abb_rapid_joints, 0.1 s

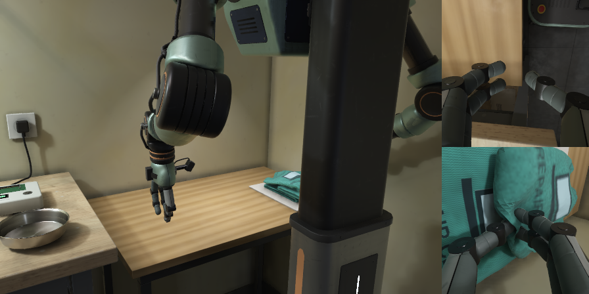R joints -34 22 93 30 -18 -11, 344 -350 76, 66 6 -74, 74 7 67, 0, tips 0 -8 145, 12 5 148, -12 4 147. L joints -45 18 125 15 -71 10, 208 276 142, 14 -5 -99, -99 1 -14, 22, tips 0 20 145, 12 -19 147, -12 -19 146. Torso joints 909. Base. Camera -589 538 520, 86 -45 -24, -47 -88 1
T_ROB_R: MoveAbsJ [-33.6,22.3,93.2,29.7,-17.7,-10.7], vmax, fine, tool0;
T_ROB_R: g_MoveTo 0.0;
T_ROB_R: Set_thumb [0.0,-8.5,144.9];
T_ROB_R: Set_index [11.5,5.5,147.6];
T_ROB_R: Set_middle [-11.5,4.3,146.6];
T_ROB_L: MoveAbsJ [-45.1,18.4,125.3,14.8,-70.6,9.8], vmax, fine, tool0;
T_ROB_L: g_MoveTo 22.4;
T_ROB_L: Set_thumb [0.0,20.5,145.3];
T_ROB_L: Set_index [11.5,-19.3,146.5];
T_ROB_L: Set_middle [-11.5,-18.8,146.4];
Set_torso [909.4];
Set_base [0.0,0.0,0.0];

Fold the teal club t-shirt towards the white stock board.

T_ROB_R: MoveAbsJ [-33.2,22.0,92.3,30.5,-17.4,-11.9], vmax, fine, tool0;
T_ROB_R: Set_thumb [0.0,19.1,127.3];
T_ROB_R: Set_index [11.5,-19.7,133.7];
T_ROB_R: Set_middle [-11.5,-17.1,134.2];
T_ROB_L: g_MoveTo 22.7;
T_ROB_L: Set_thumb [0.0,20.8,145.5];
T_ROB_L: Set_index [11.5,-19.9,146.7];
T_ROB_L: Set_middle [-11.5,-18.9,146.4];
Set_base [0.0,0.2,0.0];
